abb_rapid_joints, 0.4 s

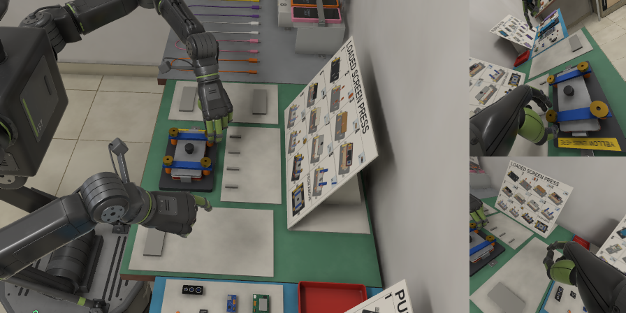R joints 115 77 -99 107 -77 62 -154, 467 -298 153, -6 32 -95, 98 19 0, 0, tips 32 78 94, 29 110 121, 5 40 64, -10 37 59, -22 37 54. L joints 102 37 -102 97 106 -47 -13, 498 55 57, 1 0 -100, -38 93 -1, 37, tips 16 -21 124, 23 -73 125, 6 -72 126, -10 -41 66, -21 -39 59. Torso joints 291. Base. Camera 607 -860 934, -3 69 -73, 100 6 1
T_ROB_R: MoveAbsJ [115.4,76.9,-99.4,107.4,-77.4,61.9,-154.0], vmax, fine, tool0;
T_ROB_R: g_MoveTo 0.0;
T_ROB_R: Set_thumb [32.3,77.7,94.1];
T_ROB_R: Set_index [28.7,110.0,121.2];
T_ROB_R: Set_middle [5.5,40.2,64.1];
T_ROB_R: Set_ring [-10.0,37.4,59.1];
T_ROB_R: Set_little [-22.0,37.4,54.4];
T_ROB_L: MoveAbsJ [101.9,37.4,-102.1,97.1,106.5,-47.3,-13.2], vmax, fine, tool0;
T_ROB_L: g_MoveTo 36.8;
T_ROB_L: Set_thumb [15.5,-20.6,124.0];
T_ROB_L: Set_index [23.3,-72.7,125.1];
T_ROB_L: Set_middle [6.1,-72.3,125.7];
T_ROB_L: Set_ring [-10.0,-40.8,65.7];
T_ROB_L: Set_little [-21.1,-39.3,59.1];
Set_torso [290.7];
Set_base [0.0,0.0,0.0];

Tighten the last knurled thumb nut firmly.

T_ROB_R: Set_thumb [33.1,77.9,94.3];
T_ROB_R: Set_index [28.8,109.2,121.3];
T_ROB_R: Set_middle [5.5,40.2,64.3];
T_ROB_R: Set_ring [-10.1,37.3,59.0];
T_ROB_R: Set_little [-21.8,37.5,54.3];
T_ROB_L: MoveAbsJ [109.5,36.8,-110.4,106.9,83.4,-44.2,31.8], vmax, fine, tool0;
T_ROB_L: g_MoveTo 37.2;
T_ROB_L: Set_thumb [15.0,-20.9,123.9];
T_ROB_L: Set_index [23.4,-73.0,125.0];
T_ROB_L: Set_middle [6.0,-72.2,125.7];
T_ROB_L: Set_ring [-10.0,-40.8,65.8];
T_ROB_L: Set_little [-21.4,-39.5,58.6];
Set_base [0.2,0.0,0.0];
